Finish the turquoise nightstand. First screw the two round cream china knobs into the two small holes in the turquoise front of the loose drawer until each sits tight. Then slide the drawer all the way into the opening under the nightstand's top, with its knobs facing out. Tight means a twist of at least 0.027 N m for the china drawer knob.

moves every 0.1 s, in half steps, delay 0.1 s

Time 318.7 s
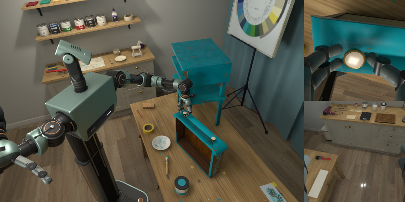C538 R409615308550550429417504444126t500425646i512574647m488574647e331648339 L539747518500600500556500417031t500525645i512476647m488476646e475703564

L498500500500590500500t500499500i500501500m500499500
L498500502500608500500t500496498i500502499m500502499
L498498502498612500500t500492497i500504498m500505498
L498498502498612498500t500490497i500506498m500507498
L497498504500612498500
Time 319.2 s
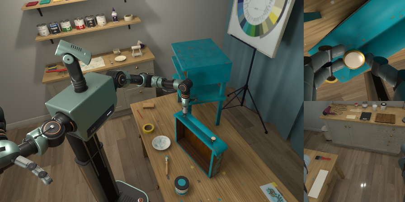C538 R409615308550550429417504444126t500425646i512574647m488574647e331648339 L539747518499600499475499403024t500522645i512481646m488480645e475703563

L497496504500614498500t500491497i500506499m500506499
L497496504500614500500m500506499
L497498504500614500500t500490497
L498498502500614500500i500506498m500507498
L498498502498616500500
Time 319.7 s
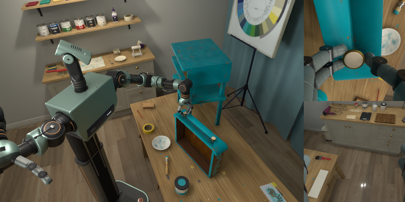C538 R409615308550550429417504444126t500425646i512574647m488574647e331648339 L539747518500600500404500472022t500521645i512482646m488480646e475703563

L498496502498612500500
L500496502500614500500
L500498502500614498500
L500498500498614500500
L498496500498616500500
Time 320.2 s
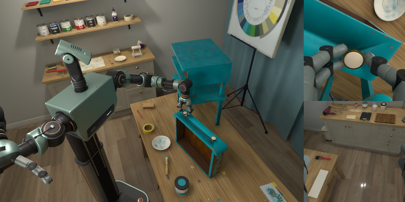C538 R409615308550550429417504444126t500425646i512574647m488574647e331648339 L539747518500600500426500567022t500521645i512482646m488481646e475703563

L498498500500614500500
L500498500500614498500
L498496500498614498500
L498496500498612498500
L500498500500614500500
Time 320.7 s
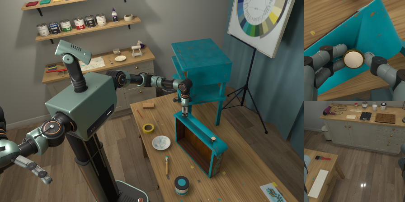C538 R409615308550550429417504444126t500425646i512574647m488574647e331648339 L538747518500600499520501598022t500521645i512482646m488481646e475703564

L498496500500616500500
L498496500500614500500
L498496500500612498500
L498496500498612500500
L496496499498612500500
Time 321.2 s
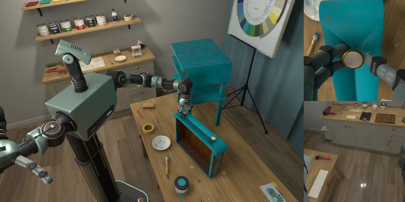C538 R409615308550550429417504444126t500425646i512574647m488574647e331648339 L539747518500600500595500532022t500521645i512482646m488481646e475703563

L496496499500612500500
L496496499500608498500
L496496501500568500500
L496496501500526500500
hold
